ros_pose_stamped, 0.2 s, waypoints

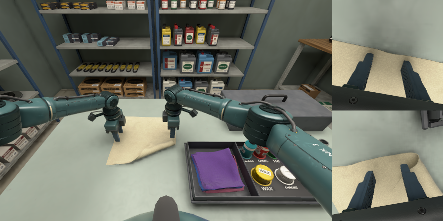R 563 -29 42, 0 1 -100, -100 0 0, 42. L 567 229 14, 0 1 -100, 100 -1 0, 46. Base. Head 0 40. Camera 114 0 546, 77 0 -64, 0 -100 0
right_pose: {position: {x: 0.5632, y: -0.0288, z: 0.0421}, orientation: {x: -0.707, y: 0.708, z: 0.001, w: 0.004}}
right_gripper: {position: 0.0416}
left_pose: {position: {x: 0.5668, y: 0.2286, z: 0.0137}, orientation: {x: -0.710, y: -0.704, z: -0.005, w: 0.003}}
left_gripper: {position: 0.0458}
base: {forward: 0.0000, left: 0.0000, turn_left: 0.000}
head: {pan: 0.000, tilt: 0.697}

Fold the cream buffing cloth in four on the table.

right_pose: {position: {x: 0.5636, y: -0.0289, z: 0.0424}, orientation: {x: -0.707, y: 0.708, z: 0.000, w: 0.005}}
left_pose: {position: {x: 0.5662, y: 0.2296, z: 0.0117}, orientation: {x: -0.710, y: -0.704, z: -0.005, w: 0.005}}
head: {pan: 0.000, tilt: 0.698}
